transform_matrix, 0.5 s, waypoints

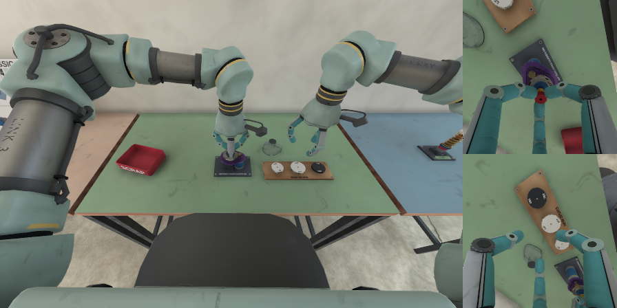R 458 -236 109, 0 0 -100, -50 86 0, 61, tips 0 -39 146, 33 19 147, -33 19 147. L 447 3 88, 0 0 -100, -100 -1 0, 15, tips 0 17 132, 12 -6 132, -14 -9 133. Base. Head 0 48. Camera 105 -1 454, 66 1 -75, 1 -100 0
right matrix: -0.864 -0.504 -0.003 0.458 -0.504 0.864 -0.001 -0.236 0.003 0.000 -1.000 0.109; gripper: 0.061; thumb: 0.000 -0.039 0.146; index: 0.033 0.019 0.147; middle: -0.033 0.019 0.147
left matrix: 0.011 -1.000 -0.002 0.447 -1.000 -0.011 0.003 0.003 -0.003 0.002 -1.000 0.088; gripper: 0.015; thumb: 0.000 0.017 0.132; index: 0.012 -0.006 0.132; middle: -0.014 -0.009 0.133
base: 0.000 0.000 0.000
head: 0.008 0.840

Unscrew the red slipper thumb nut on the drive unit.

right matrix: -0.863 -0.505 -0.003 0.458 -0.505 0.863 -0.002 -0.235 0.003 0.000 -1.000 0.110; thumb: 0.000 -0.040 0.147; middle: -0.034 0.019 0.147
left matrix: 0.934 -0.356 -0.007 0.447 -0.356 -0.934 0.000 0.005 -0.007 0.002 -1.000 0.088; gripper: 0.000; thumb: 0.000 0.010 0.128; index: 0.003 -0.002 0.126; middle: -0.003 -0.002 0.126
